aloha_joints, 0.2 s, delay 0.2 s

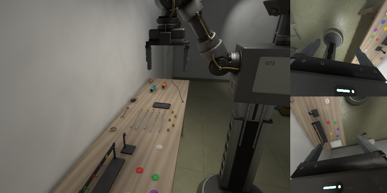R joints -12 148 16 93 -79 55 114, 423 -470 536, 0 0 -100, 0 100 0, 110. L joints 148 -10 -120 82 -54 62 -173, 455 -48 499, 0 0 -100, 0 -100 0, 110. Torso joints 793. Camera 987 -377 675, -88 -27 -40, -28 96 -3
[2.581, -0.182, -2.090, 1.432, -0.948, 1.076, -3.014, 1.00, -0.212, 2.575, 0.274, 1.629, -1.381, 0.962, 1.992, 1.00, 0.793]

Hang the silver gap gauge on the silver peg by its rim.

[2.576, -0.180, -2.085, 1.438, -0.950, 1.067, -3.010, 1.00, -0.213, 2.571, 0.276, 1.637, -1.371, 0.956, 2.004, 1.00, 0.837]
